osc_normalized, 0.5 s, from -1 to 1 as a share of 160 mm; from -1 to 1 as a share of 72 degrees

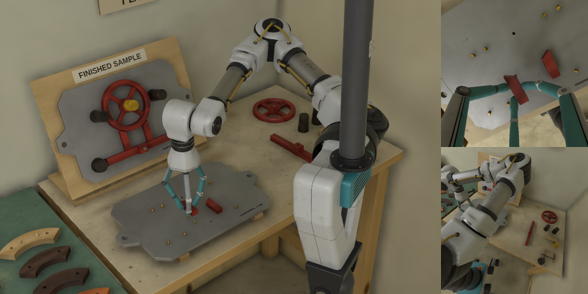R 443 -22 84, 1 -1 -100, -98 -20 0, 23, tips 0 -16 199, 18 11 200, -14 8 199. Base. Camera -321 1038 1141, 44 -71 -55, -86 -51 -2

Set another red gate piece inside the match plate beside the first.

[-0.001, -0.027, 0.000, 0.002, 0.000, 0.000, 0.76, 0.000, -0.019, 0.002, 0.014, 0.012, 0.007, -0.018, 0.001, 0.004, -0.007, -0.009, 0.000]
